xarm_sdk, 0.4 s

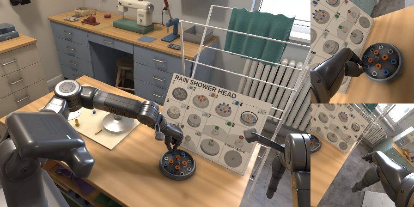R 557 -277 255, 0 0 -100, 97 24 0, 96, tips 15 -12 123, 21 106 124, 4 106 125, -13 107 122, -28 104 102. L 584 96 39, -1 0 -100, -87 50 1, 0, tips 15 -41 125, 16 -52 126, 7 -44 74, -10 -40 66, -21 -39 59. Base. Camera 61 -323 748, 57 58 -58, 73 -68 3
right.set_servo_cartesian([556.8, -276.9, 254.5, -179.9, -0.1, 103.6])
right.set_gripper_position(850)
right.move_thumb(14.9, -12.0, 123.1)
right.move_index(21.1, 105.6, 124.2)
right.move_middle(4.0, 106.3, 125.3)
right.move_ring(-12.5, 106.7, 121.6)
right.move_little(-28.1, 104.4, 102.2)
left.set_servo_cartesian([584.1, 95.6, 38.5, 179.7, -0.3, -119.9])
left.set_gripper_position(0)
left.move_thumb(14.8, -40.5, 124.7)
left.move_index(16.4, -52.3, 125.8)
left.move_middle(6.6, -43.7, 73.8)
left.move_ring(-10.3, -40.3, 65.9)
left.move_little(-21.4, -39.1, 59.3)
base.move(0.0, 0.0, 0.0)

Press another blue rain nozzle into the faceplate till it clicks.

right.set_servo_cartesian([556.2, -277.0, 255.0, -179.9, 0.0, 103.6])
left.set_servo_cartesian([582.8, 98.0, 23.7, 179.7, -0.3, -119.9])
left.set_gripper_position(2)
left.move_thumb(15.8, -44.5, 122.7)
left.move_index(17.4, -46.3, 123.9)
left.move_middle(6.6, -43.8, 68.6)
left.move_ring(-10.2, -41.2, 60.7)
left.move_little(-20.5, -40.2, 55.6)
base.move(-0.1, -0.1, 0.0)
